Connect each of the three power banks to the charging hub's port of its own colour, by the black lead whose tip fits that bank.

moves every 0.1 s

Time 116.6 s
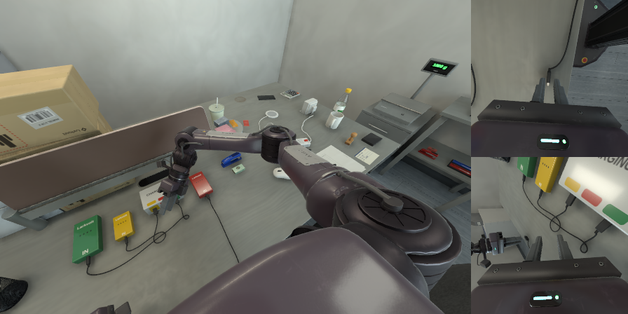C547 R439639313463570439521570568030e535576335 L434654237512599508555500416017e385555177

hold
hold
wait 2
R502500499
R503500499 L502500502
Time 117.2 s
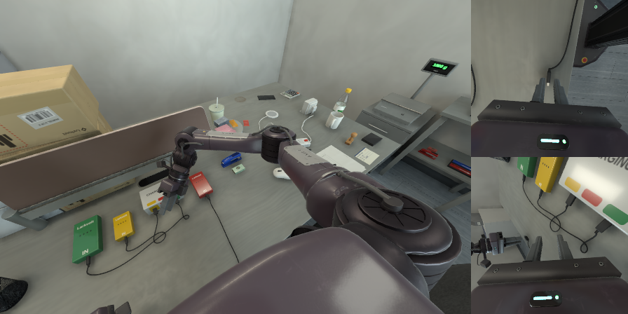C547 R439639313463570439521570568030e535576335 L434654238512599508555500416017e385555177

R503500499
hold
hold
R501499499
L500501499
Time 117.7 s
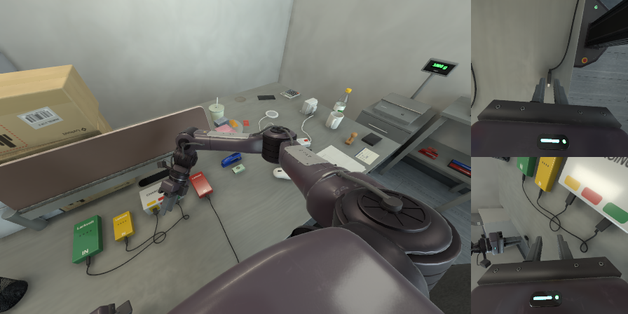C547 R439640313463570439521570568030e536576335 L434654238512599508555500416017e385556178

L495510496
L491519494
L493521494
L497518497500500501500
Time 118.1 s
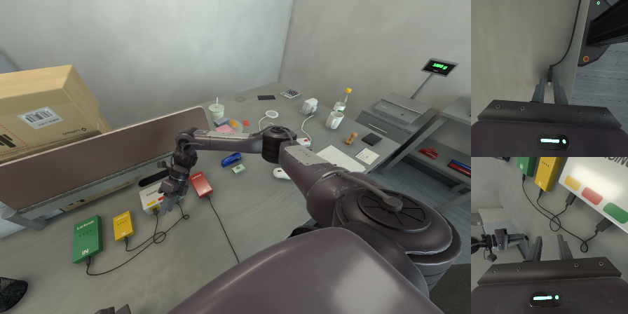C547 R439640313463570439521570568030e536576335 L431661236512599508555500416017e386556176

L500510499
L501503500
hold
L501499499500500500483
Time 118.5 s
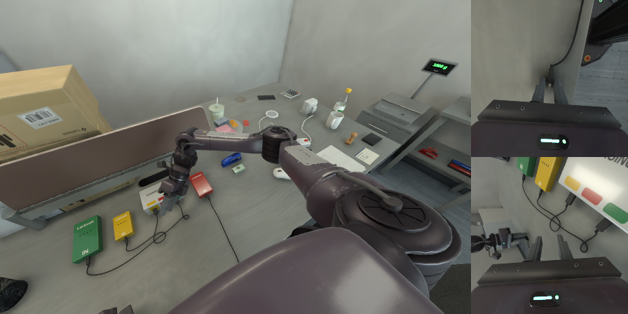C547 R439640313463570439521570568030e536576335 L431664236511599508555500416017e385557177

hold
hold
hold
hold
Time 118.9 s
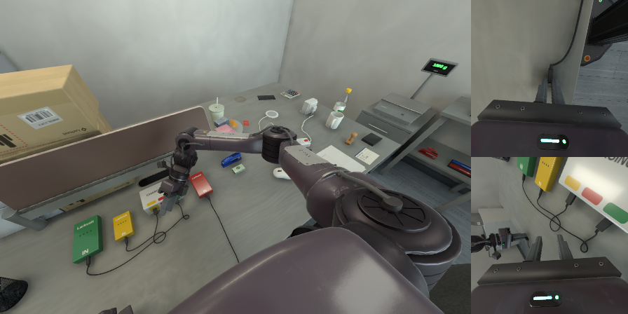C547 R439640313463570439521570568030e536576335 L431664236511599508555500416008e385557177

hold
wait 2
L501484504505506501500
L501470511511512502500
L501472526515515502500
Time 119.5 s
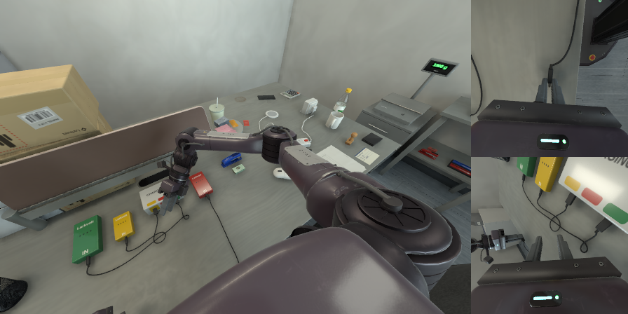C547 R439640313463570439521570568030e536576335 L431656240511598517544511411008e388555171

L500480543517518502500
L498489556518519502500
L498496561518518502500
L499498562518517502500e487503535
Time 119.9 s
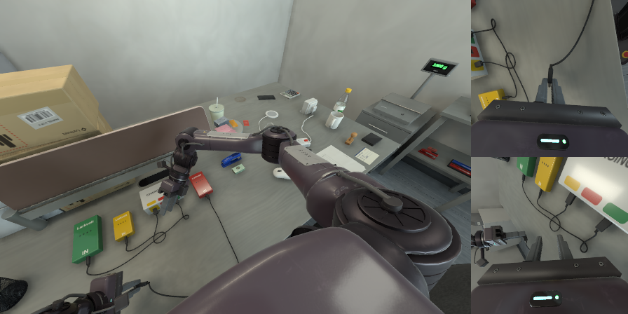C547 R439640313463570439521570568030e536576335 L430652264516591538518536408008e386556176

L500497561518517502500e488502537
L499496560518518503500e491506535
L500497560518518503500
L500497558517517502500
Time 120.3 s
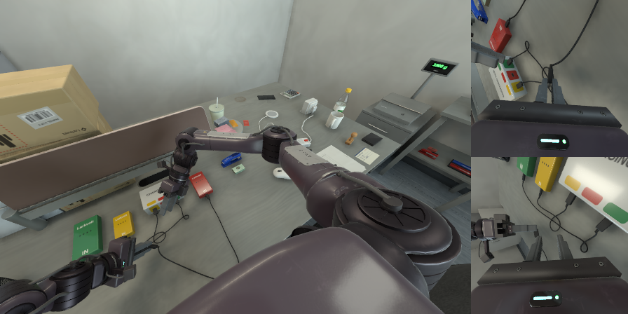C547 R439640312463570439521570568030e536576335 L429651291526579556492559420008e381558192

R500500498 L500497554516516501500
R497507492 L501498540512512501500
R494514485 L501498524508507501500
R493517482500501500500 L501499510
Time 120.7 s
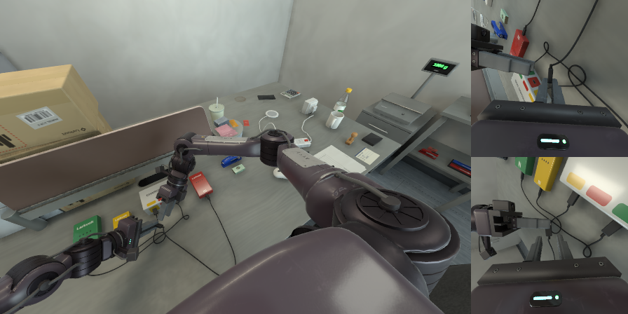C547 R437644308463570439521570568030e534578334 L429650306534570563479571432008e381561202

R492518482 L501499502
R493514486
R495510490500500500470
R498505495
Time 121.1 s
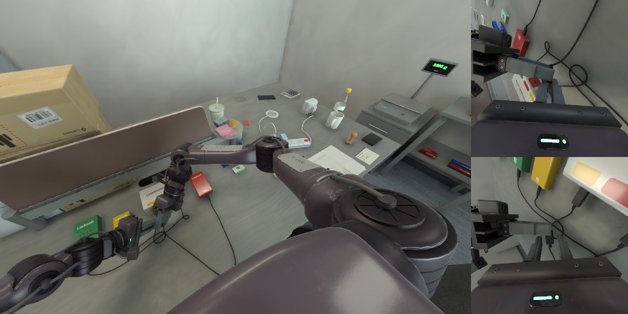C547 R434650303463570439521570568030e531582332 L429650307534570563479571432008e381561203

hold
hold
hold
hold
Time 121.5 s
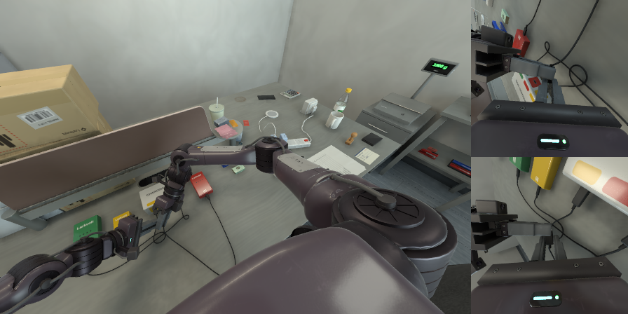C547 R434650303463570439521570568015e531582331 L429650307534570563479571432008e381561203

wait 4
L501500500500500501511
hold
hold
hold
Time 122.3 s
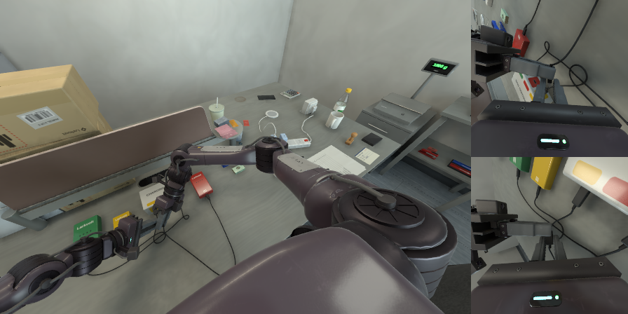C547 R434650303463570439521570568015e531582331 L429650307534570563479570432019e381561203

hold
hold
L495494496498498498500
L485485490492494494500
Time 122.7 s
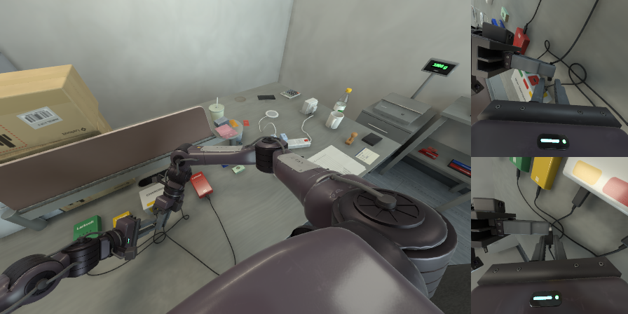C547 R434650303463570439521571568015e531582331 L427648305534571561482569430019e381561202

L481481499487490490495e498484500
L483482519484487488500
R502501502502502499500 L487485538482486487490
R502504507506507496500 L490486548481486487500
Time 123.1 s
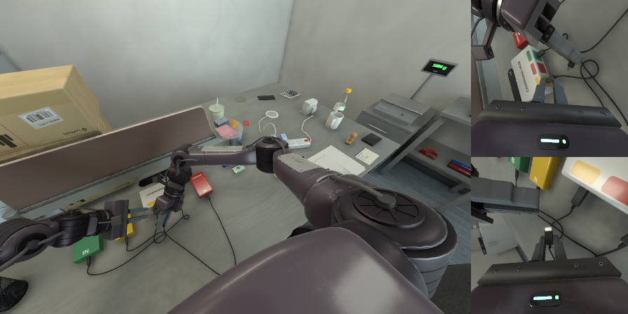C547 R434651304463572442524568569015e532582332 L419642316537578550509550414008e381556210

R501505511511511492500 L492487551481485487491
R502506513514515489500 L493487551481485487500
R502507514516517488500 L494495547481485487495
R502507515517517488500 L497509541482485487500e533505564
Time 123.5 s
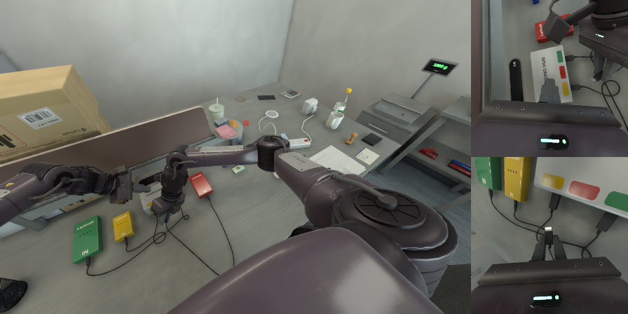C547 R434654309465588468551547573015e532581332 L416639337545582535537519409000e388556237

R502507515517517487500 L500519532484487489500e538508557
R502507514517517487500 L500520522488490492500
R501507513517517487500 L500515511493494496500
R500506513516517487500 L500507502
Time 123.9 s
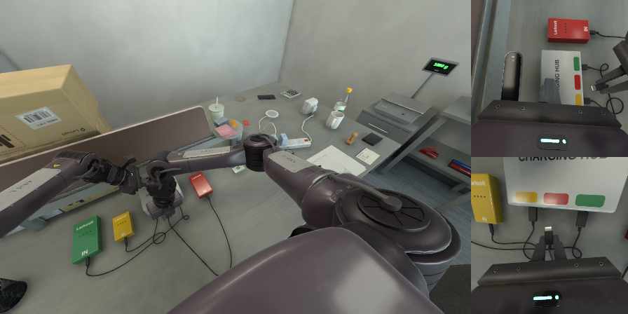C547 R434657316479598499575517564015e522578329 L416646346550582528549499413000e401560255

R500504510514514489500
R500502507511510493500
R500501506507506496500
R500500506503503498500
